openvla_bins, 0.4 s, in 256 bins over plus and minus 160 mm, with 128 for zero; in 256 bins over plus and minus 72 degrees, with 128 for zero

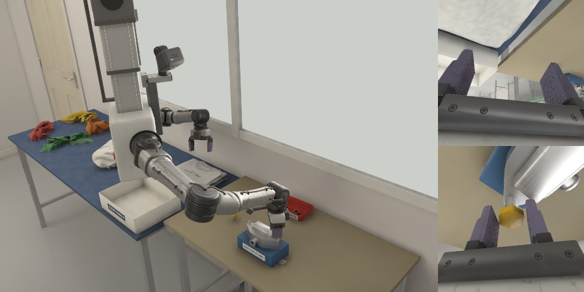R 222 330 1622, 6 89 45, -3 -45 89, 40. L -96 16 2185, 0 99 12, 91 5 -42, 94. Base. Camera 1173, -6 -89 -45

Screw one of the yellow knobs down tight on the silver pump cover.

128 128 128 123 48 88 109 128 128 128 128 128 128 255 128 128 128
